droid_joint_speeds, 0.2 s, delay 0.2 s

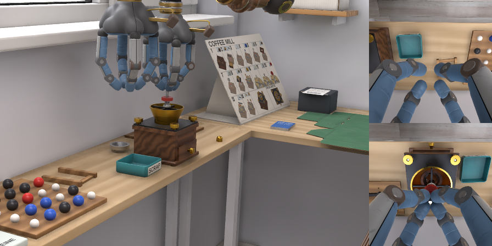R joints 20 38 -79 97 38 -102 28, 557 68 195, 0 0 -100, 79 61 0, 9, tips 0 -15 178, 14 0 177, 0 14 177, -14 0 177. L joints 60 74 -113 112 66 -76 6, 573 281 229, 0 1 -100, -62 79 0, 25, tips 0 22 179, 22 0 179, 0 -22 179, -22 0 179. Torso joints 543. Camera 7 1529 461, 32 -92 -23, -94 -33 4

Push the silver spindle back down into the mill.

[0.00, 0.00, 0.00, 0.00, 0.00, 0.00, 0.00, 0.97, 0.000, -0.006, -0.008, -0.002, 0.000, -0.011, 0.000, 0.000, -0.012, 0.002, 0.000, -0.012, 0.00, 0.00, 0.00, 0.00, 0.00, 0.00, 0.00, 0.87, 0.000, 0.000, 0.000, 0.000, 0.000, 0.000, 0.000, 0.000, 0.000, 0.000, 0.000, 0.000, 0.000]
